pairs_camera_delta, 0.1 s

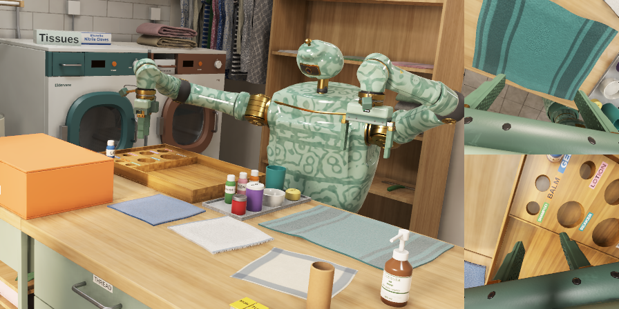R -303 -72 2010, -8 97 22, 12 -20 97, 56. L 353 -13 1565, -8 97 21, -84 -18 52, 110. Base. Camera 545, 8 -97 -22

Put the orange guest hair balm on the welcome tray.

R: position x=+49 y=+8 z=-28 rotation rx=+0.4 ry=-4.8 rz=-1.4 | L: position x=+0 y=+0 z=+0 | base forward=+0 left=+0 turn_left=+0.0
